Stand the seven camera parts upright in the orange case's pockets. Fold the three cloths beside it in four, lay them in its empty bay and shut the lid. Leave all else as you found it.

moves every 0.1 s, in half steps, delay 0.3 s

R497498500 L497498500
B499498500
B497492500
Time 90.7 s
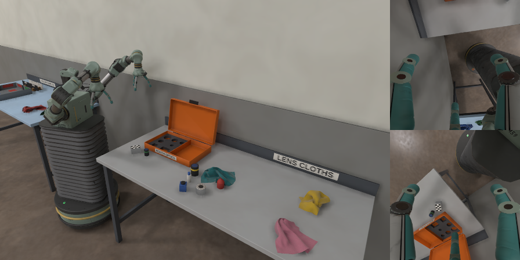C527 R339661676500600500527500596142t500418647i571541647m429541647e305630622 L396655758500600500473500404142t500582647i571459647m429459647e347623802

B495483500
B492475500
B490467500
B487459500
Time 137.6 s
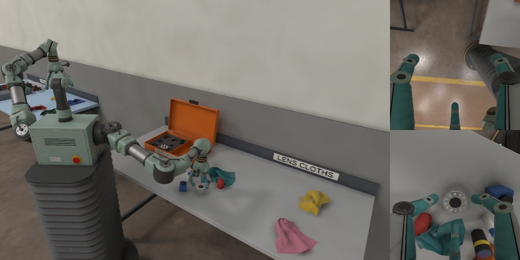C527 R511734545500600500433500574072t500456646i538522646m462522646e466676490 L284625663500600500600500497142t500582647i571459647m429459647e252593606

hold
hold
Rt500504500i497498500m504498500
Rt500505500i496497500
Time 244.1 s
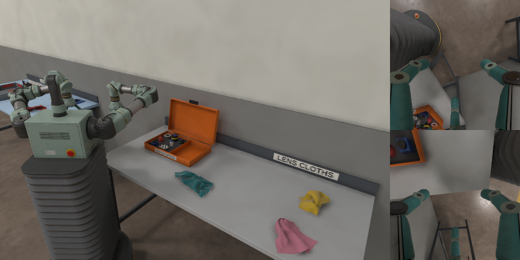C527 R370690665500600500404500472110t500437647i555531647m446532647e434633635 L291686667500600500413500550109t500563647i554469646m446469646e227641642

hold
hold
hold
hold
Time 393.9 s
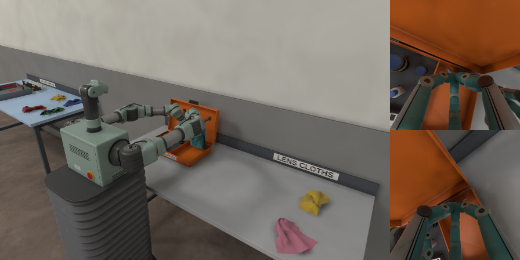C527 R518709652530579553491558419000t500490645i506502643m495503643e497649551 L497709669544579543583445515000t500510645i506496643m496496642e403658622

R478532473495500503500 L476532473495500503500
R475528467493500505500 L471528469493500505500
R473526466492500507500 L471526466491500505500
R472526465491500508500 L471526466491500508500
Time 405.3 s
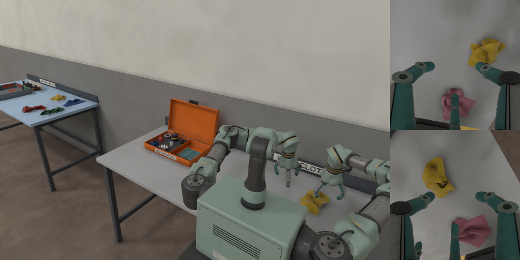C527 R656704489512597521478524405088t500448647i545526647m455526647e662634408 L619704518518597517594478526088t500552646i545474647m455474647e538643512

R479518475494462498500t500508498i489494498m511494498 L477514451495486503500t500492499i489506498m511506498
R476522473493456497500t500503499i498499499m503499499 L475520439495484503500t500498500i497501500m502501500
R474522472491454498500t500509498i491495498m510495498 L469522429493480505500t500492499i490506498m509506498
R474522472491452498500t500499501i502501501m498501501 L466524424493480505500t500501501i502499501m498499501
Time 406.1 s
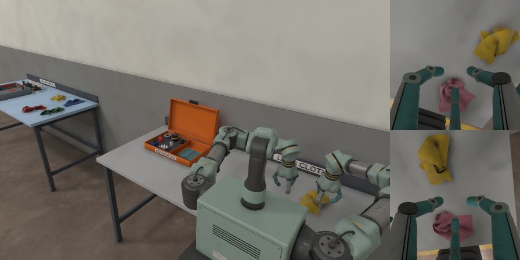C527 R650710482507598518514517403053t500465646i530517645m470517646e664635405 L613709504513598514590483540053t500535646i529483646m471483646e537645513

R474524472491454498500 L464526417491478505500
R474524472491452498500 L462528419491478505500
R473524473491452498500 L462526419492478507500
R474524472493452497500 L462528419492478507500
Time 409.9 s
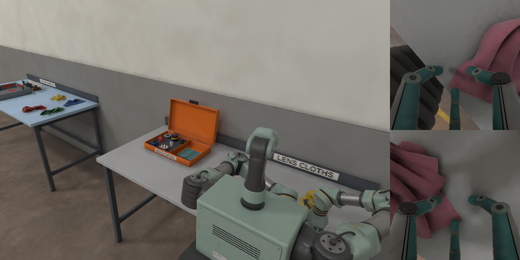C527 R635744463498599510595505470058t500462647i533519646m468518646e667652404 L591742453497600501564501577053t500535646i530483647m470483647e548675505

R502506494488500493500m497503501 L498512499
R498506499485500493500 L497510500
R497506500488500493500m496504501 L497508500
Rm495504501
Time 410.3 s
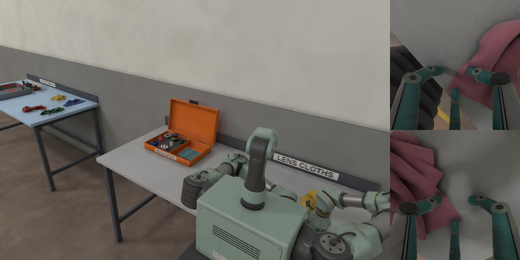C527 R636745461499600508595503470058t500462647i533519646m469517646e667651403 L591744452497600501564501577053t500535646i530483647m470483647e548677505

L497504500500500500500
Rm495504502
hold
R500502497m495504502
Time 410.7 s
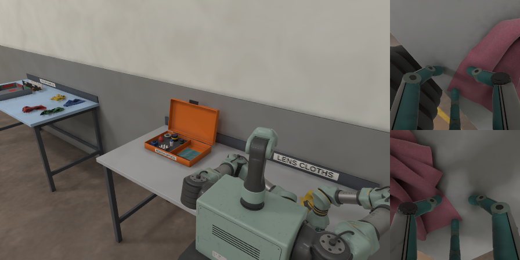C527 R636745461502600502595499470058t500463647i533519646m468518646e665650407 L591745452497600500564501577053t500534646i530483647m470483646e548677505

Rt500499500
Rt500501500m498502501 Lt500498501i498501500m502501501
Rt500506499i494496499m506497499 Lt500495499i492505498m507504499
Rt500511498i487493497m512493497 Lt500489497i484509495m514508496
Rt500514496i483490494m517490494 Lt500486495i481511492m518510493
Rt500509498i488494497m512493497 Lt500491498i490506496m510506497
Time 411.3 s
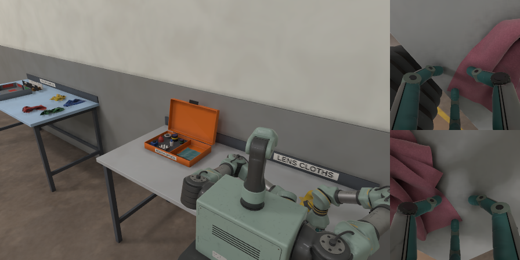C527 R636745461502600502595499470059t500463647i533519646m468519646e665650407 L591745452498600500564501577052t500534647i529483647m471483646e547677505

R498500499500500500500i496498500m505497500 Lt500497500i498501500m502501500
Rt500500501i502501502m499501502 Lt500511504i515491506m486492505
Ri503501502m497501502 Lt500511504i513492505m488493505
Rt500497502i504502502m496502502 Lt500511504
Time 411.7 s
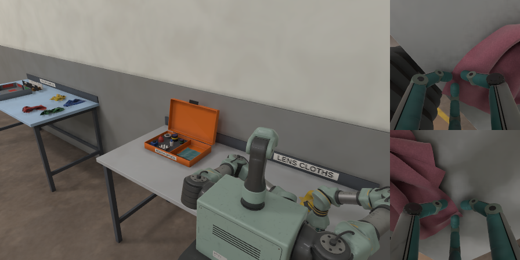C527 R637746461502600502595499470026t500476644i517510643m483510642e665651407 L591746453497600500564502577019t500521643i513493641m486492642e548678505

R498498499t500494502i507504502m493504502 Lt500508503m495497502
Rt500491502i508505502m491505502 Lt500508503m495497502
Rt500491502i507504501m491505502 Lt500508502
Rt500493502i504503501m492505502 Lt500508502m495497501
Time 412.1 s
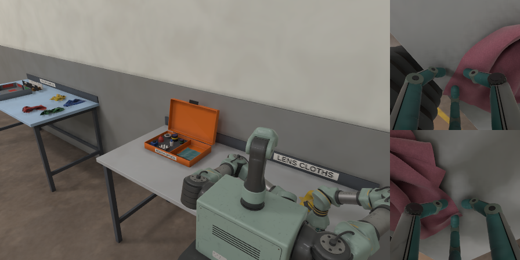C527 R636745461502600502595499470033t500475645i522512645m480512645e665651407 L591745452497600501564501577040t500528646i525485646m477487646e548677505

Rt500498501i500500501m497502501 Lt500502501i498501500m499499501
Rt500504500i494497499m504498500 Lt500496499i496503499m504502499
Rt500509497i488493496m511494497 Lt500491497i490506496m511506496
Rt500512496i485491494m515491495 Lt500487496i486508494m516508494
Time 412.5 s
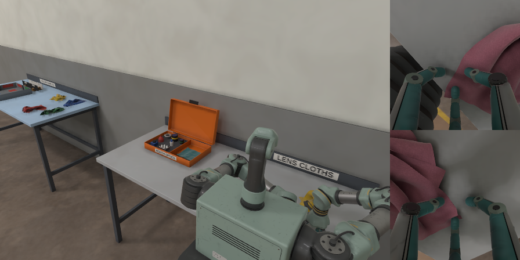C527 R636745461502600502595499470048t500468646i528516646m473515646e665650407 L591745452498600501564501577043t500530647i526485646m475486646e548677505

Rt500508498i491494497m510494497 Lt500491497i490506496m511506496
Rt500502500i498499500m503498500 Lt500497500i497502500m504502500
Rt500499502i502501502m498501502 Li502499502m498499502
Ri503502503m497502503 Lt500502502i504498503m496498503
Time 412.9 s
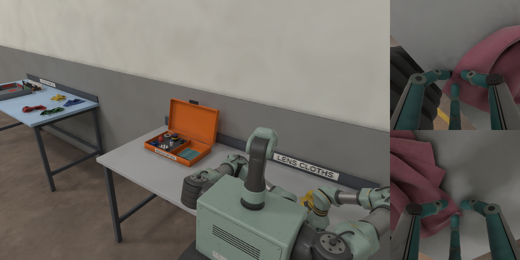C527 R637746461502600502595499470021t500479643i514508642m485508642e665651407 L591746453497600501564501577016t500518643i514492641m488493642e548677505

Rt500498502i503502502m497502502 Lt500502502i503498502
Rt500497502i503502502m496502502 Lt500503502i503498502m496498502
Rt500495502i505503502m494503502 Lt500505502i505497502m494497502
Rt500494502i506504502m493504502 Lt500507502i505497502m493496502
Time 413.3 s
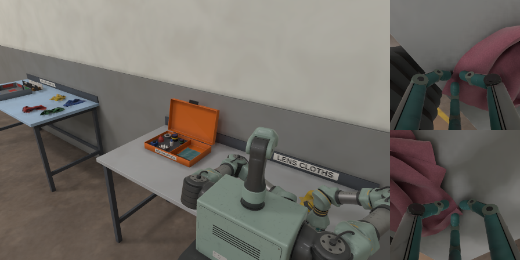C527 R637745461502600502595499470024t500479645i517510645m484510645e665651407 L591745453497600501564501577019t500518644i516491644m486492644e548677505

Rt500494501i505503501m493504502 Lt500507502i505497502m493496502
Rt500494501m493504501 Lt500507502m493496502
Rt500495501 Lt500506502m494496502
Rt500496501m494503502 Lt500506502m494496502
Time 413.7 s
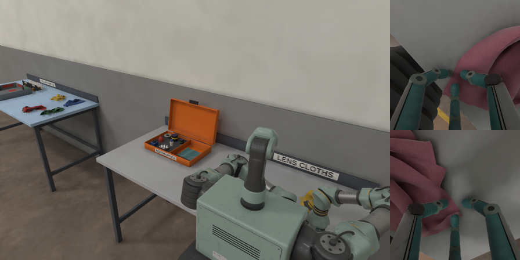C527 R637745461502600502595499470034t500475646i523513647m479512646e665650407 L591745452497600501564501577029t500522645i521488646m481489645e548677505

Rt500498500i499499499m497502501 Lt500504502i499500500m497498502
Rt500505499i492495497m506496499 Lt500498499i494504497m504502499
Rt500512496i484491493m514492494 Lt500493498i488507495m510505497
Rt500517494i480489490m520489491 Lt500490496i486508493m513507494
Ri485492493m515491493 Lt500493498i490506496m509505496
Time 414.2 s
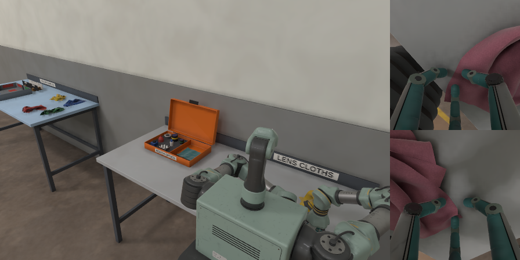C527 R636745461502600502595499470038t500472646i522513646m476514646e665650407 L591745452497600501564501577031t500523646i521488646m480489646e548677505

Rt500505499i496497499m505497499 Lt500497500i497502500m503502499
Rt500490505i512507508m489506507 Lt500500501i501499502m499499502
Rt500487507i517510509m485509508 Lt500507504i510494506m490494506
Rt500492504i510506506m490506506 Li507496504m493496504
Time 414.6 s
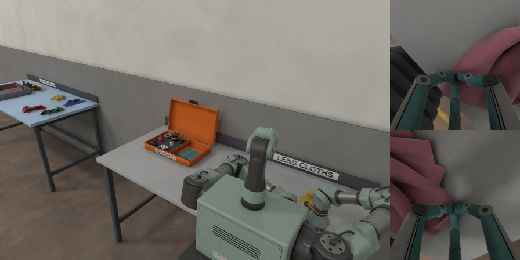C527 R637746461502600502595499470002t500488641i506503639m492504639e665651407 L591746453497600501564501577007t500515643i508495641m491495641e548678505

Rt500497503 Lt500502501i501499501m499499501
Lt500497499i493504497m506503498
Rt500502500i496498499m502500500 Lt500492497i487507494m511506495
Rt500508497i488493495m510494496 Lt500488494i484510490m516509490
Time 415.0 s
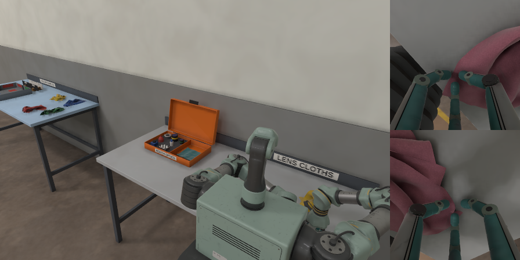C527 R637745461502600502595499470026t500479646i519510647m482510646e665650407 L591745452497600501564501577018t500517645i515491646m486492645e548677505

Rt500514494i482490490m517490491 Lt500490495i487508492m513508492
Rt500513494i483490490m516491491 Lt500495498i492504496m508504496
Rt500507497i492495495m509495495 Lt500507505i509494506m491494506
Ri496498498m506496497 Lt500505505i507495506m493495506
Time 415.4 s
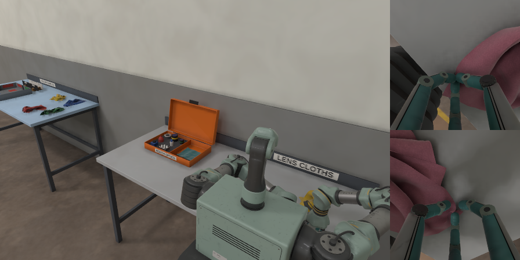C527 R637745461502600502595499470013t500484645i512507644m487507644e665650407 L591746453497600501564501577000t500509642i506498641m494497641e548678505

Rt500505498i495498498m506496497 Lt500505503i504497503m497497503
Lt500499500i494502498m505502498
Rt500507497i493496496m509495495 Lt500495497i488506494m510505495
Rt500509496i491495495m511494494 Lt500490495i484509490m514508491
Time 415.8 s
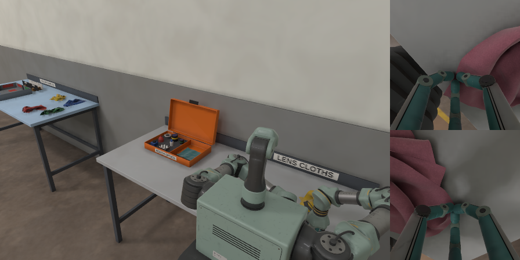C527 R637746461502600502595499470000t500490643i505502640m493504642e665651407 L591745453497600501564501577008t500512645i512494646m490495645e548677505

Rm511493493 Lt500490495i486508491m513507491
Rt500510495i490495494m511493493 Lt500491495i486507490m514507491
Rm512493493 Li486507491
Ri489495494
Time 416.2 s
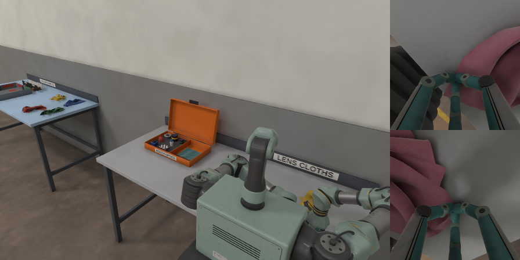C527 R637746461502600502595499470000t500490644i504502641m494504642e665651407 L591746453497600501564501577000t500508643i505498643m494498643e548677505

Rt500510495
Rm512492492
Rt500511495
Rm513492491
Rt500511494i488494492
Rt500511494m514491491
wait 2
L498492499
L498484499
L498476499t500500499i495501496m505501496
L498474499t500517502i513491502m487491502
L497478498t500522503i525485503m475484504
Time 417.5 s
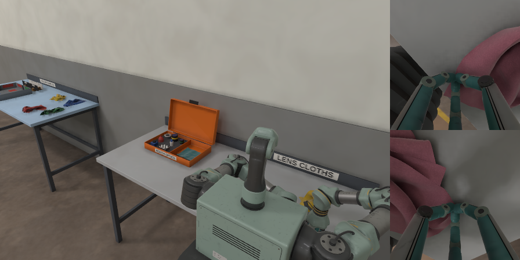C527 R637745461502600502595499470000t500491644i504501642m494504643e665651407 L591745453497600501564501577000t500508643i505498643m494498643e548677505

L497486498500498500500t500526503i526484504m474484504
L495492496
hold
L495496496500498500500
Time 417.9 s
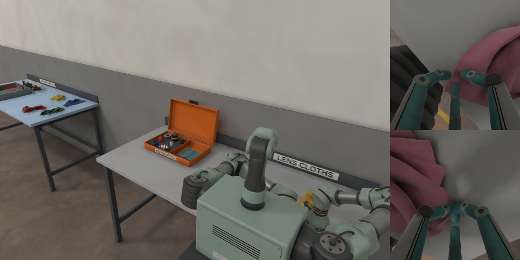C527 R637745461502600502595499470000t500491644i504501642m494504643e665651407 L591742452497600501564501577041t500529646i524486646m476486646e548675505

L495496496500496500500
hold
L494496498
L494496498500498500500
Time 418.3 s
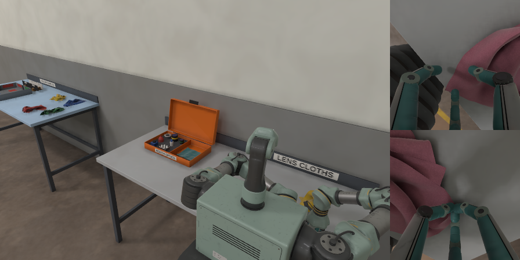C527 R637745461502600502595499470000t500491644i504501642m494504643e665651407 L591741452497600500563501578059t500538646i533481647m467481647e548675505

L494496498500496500500
hold
L495496496
L495496496500498500500
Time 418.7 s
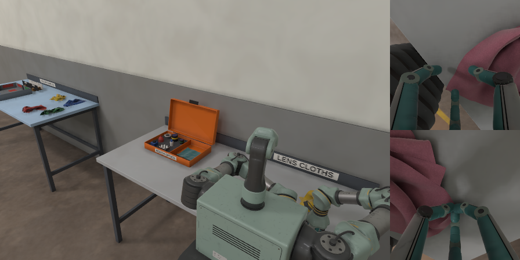C527 R637745461502600502595499470000t500491644i504501642m494504643e665651407 L590741452497600500562501579060t500538646i533481647m467481647e548675505

L495496496500496500500
hold
L495498496
L495500496
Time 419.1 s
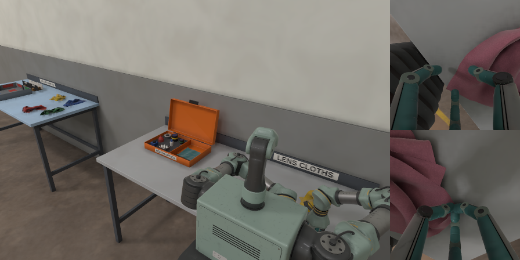C527 R637745461502600502595499470000t500491644i504501642m494504643e665651407 L590741451497600500561502579060t500538646i533481647m467481647e548675505

L497504498
L497508498
L498512499
L497516500
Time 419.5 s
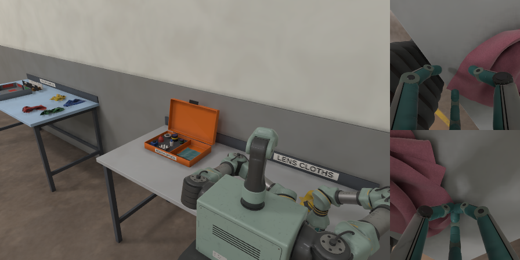C527 R637745461502600502595499470000t500491644i504501642m494504643e665651407 L589741451497600500560502580060t500538646i533481647m467481647e548676505

L497516500
L497516500
L498512499
L498508499e493518499
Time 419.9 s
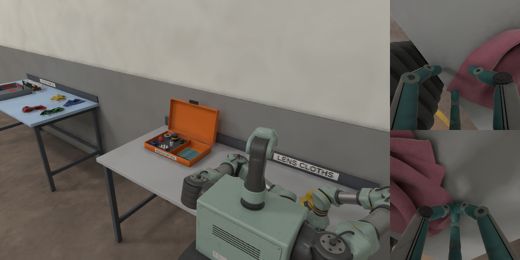C527 R637745461502600502595499470000t500491644i504501642m494504643e665651407 L589744451497600500560502580060t500538646i533481647m467481647e548677505

L498506499e494512501
Le494512501
hold
hold
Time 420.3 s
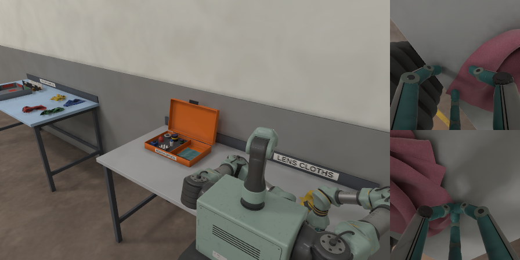C527 R637745461502600502595499470000t500491644i504501642m494504643e665651407 L589745451497600500560502580059t500538646i533481647m468481646e547679505

Lm499500501
hold
Lt500501501m498500501
Li499501500m499500501
Lt500495499i493504498m506504499
Lt500490498i486508496m512508497
Lt500487496i484509494m516509495
Lt500492498i490506497m510506497
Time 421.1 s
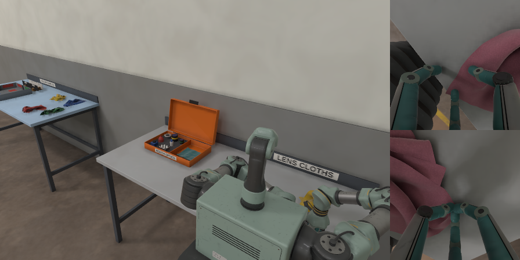C527 R637745461502600502595499470000t500491644i504501642m494504643e665651407 L589745451498600500560501580059t500538647i533481647m468481646e547679505

Lt500497500i497502500m503502500
Lt500500502i502499502m498499502
Lt500501502i503498502m497498502
Lt500504502i506497502m495497502
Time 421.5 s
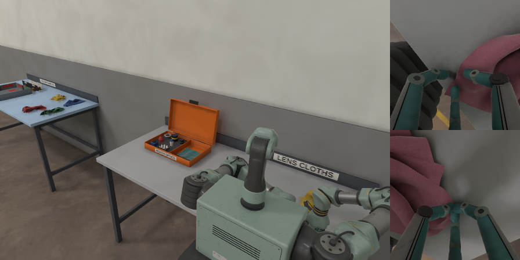C527 R637745461502600502595499470000t500491644i504501642m494504643e665651407 L589746451497600500560501580030t500526643i518490642m481489642e547680505

Lt500507502i508495502m492495502
Lt500508502i509495502m492495502
Lt500508502m492495502
Lt500508502m493496502
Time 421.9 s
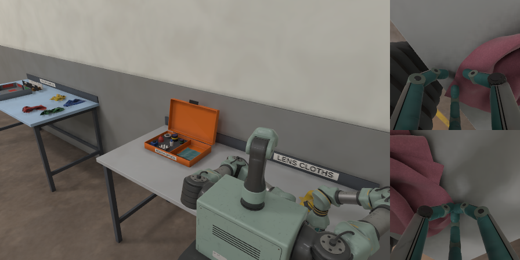C527 R637745461502600502595499470000t500491644i504501642m494504643e665651407 L589745451497600500560501580034t500526645i522488645m478488644e547680505

Lt500500501i497502500m501500501
L497504500t500495499i491505498m507504499
Lt500490497i485508495m513508496
Lt500489497i486508495m513508495
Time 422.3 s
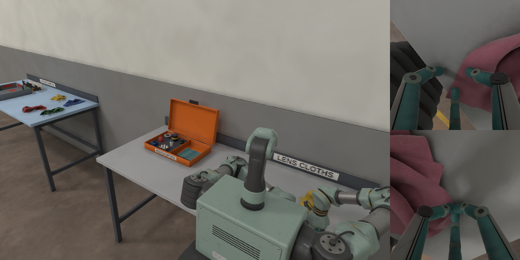C527 R637745461502600502595499470000t500491644i504501642m494504643e665651407 L589745451497600500560501580047t500531646i528484646m474485645e547679505

Lt500494499i493504498m506504498
L498500499t500499501i500500501m500500501
Lt500502502i503498502m497498502
Lt500505503i506497503m494497503
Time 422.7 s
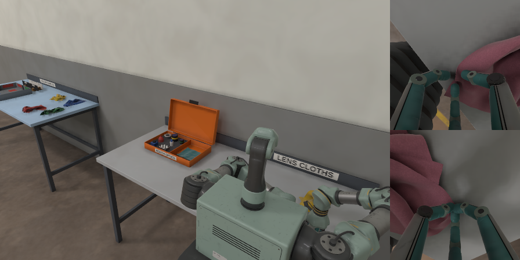C527 R637745461502600502595499470000t500491644i504501642m494504643e665651407 L589746451497600500560501580019t500520643i514492642m486492641e547680505

Lt500508503i508495503m492495503
Lt500509503i508495503m492495503
Lt500509503m492495503
Lt500509503m492496503
Lt500508503m493496503
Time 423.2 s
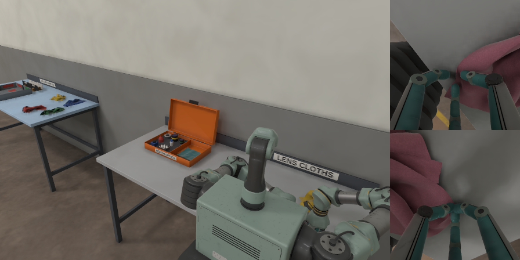C527 R637745461502600502595499470000t500491644i504501642m494504643e665651407 L589745451497600500560501580029t500522644i521488645m481489644e547680504

Lt500508502m493496502
Lt500507502m493496502
Lt500507502
hold
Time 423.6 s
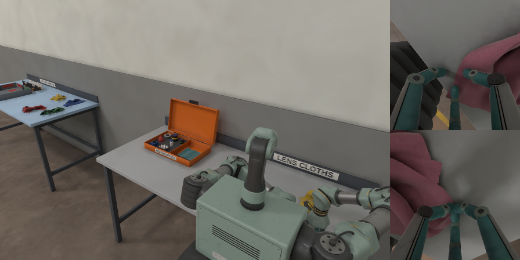C527 R636745461502600502595499470000t500491644i504501642m494504644e665651407 L589745451497600500560501580039t500527646i524486647m477486646e547679505

Lm494497502
hold
Lt500499500i496502499m501501500
Lt500492498i488507496m510506497
Lt500486495i481511491m517510492
Lt500485495i483510491m518510492
Lt500492498i492505497m509505497
Lt500499501i501500502m500500502
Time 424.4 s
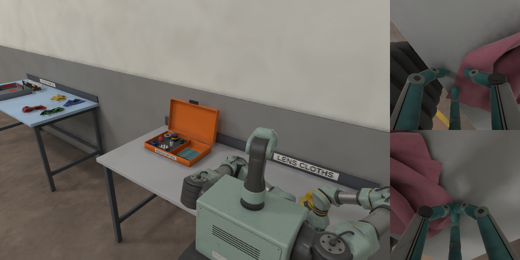C527 R637745461502600502595499470000t500491644i504501642m494504643e665651407 L590745451498600501560501580029t500524645i518489645m480488645e547680505

Lt500503502i504498504m496498504
Lt500505503i506497504m494497504
Lt500507503i509495504m492495504
L497500500t500509504i511494504m490495504
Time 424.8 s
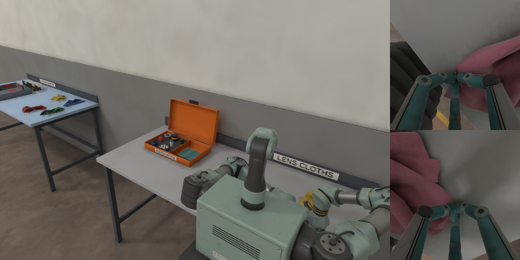C527 R637745461502600502595499470000t500491644i504501642m494504644e665651407 L589746451497600500560502580006t500514642i508496641m491495641e547680504

Lt500509504m491495503
Lt500509504i505497502m491495503
Lt500505502i501499500m496498502
Lt500500501i495502499m503502500
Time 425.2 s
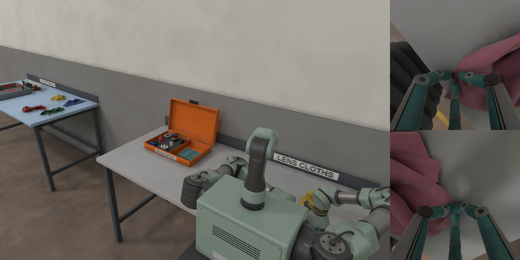C527 R637745461502600502595499470000t500491644i504501642m494504644e665651407 L589745451497600500560501580022t500518644i518490645m484491644e547680505

Lt500495498i490505496m509505497
Lt500492497i487508494m512507495
Lt500494498i491506496m509505496
Lt500499500i498502499m503501499
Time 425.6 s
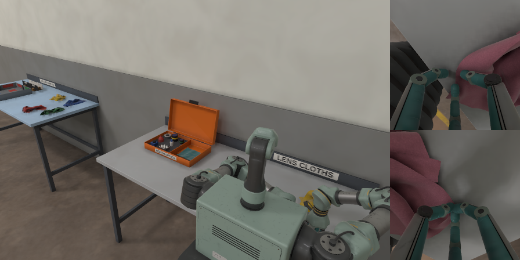C527 R637745461502600502595499470000t500491644i504501642m494504644e665651407 L589745451497600500560501580024t500520645i518489646m483490645e547680505

L498500499t500502502i503498502m498499502
Lt500502502i503498502
hold
Lt500502502i501499501m498499501
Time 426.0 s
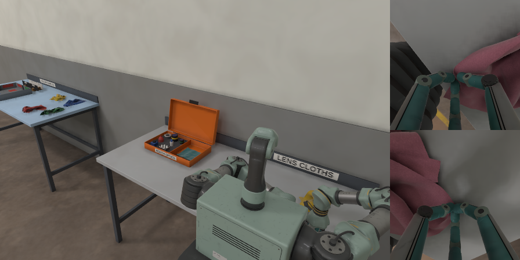C527 R637745461502600502595499470000t500491644i504501642m494504644e665651407 L589746451497600500560501580005t500513643i509495642m492495642e547680505

Lt500503502i502499502m498499502
Lt500504502i502498502m497498502
Li502499502
Lt500504502i502499501m497498502
Lm497498502
Lt500504502m496498502
Lt500501501i498501499m500501500
Lt500498500i494503497m504503498
Lt500495499i491505496m507504497
hold
Lt500493497i490506494m510505494
